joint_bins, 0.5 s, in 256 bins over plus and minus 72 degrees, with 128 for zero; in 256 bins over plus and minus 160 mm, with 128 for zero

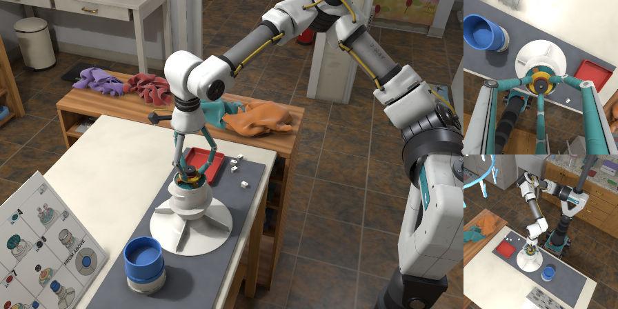R joints 132 23 -127 97 125 -71 156, 598 -107 214, 0 0 -100, -18 -98 0, 42, tips 0 -28 199, 24 14 200, -24 14 199. Torso joints 349. Base. Camera 322 717 979, 15 -76 -63, -97 -23 4

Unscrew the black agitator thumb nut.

128 128 128 128 128 127 128 62 128 128 128 128 128 128 128 128 128 128 128 128 128
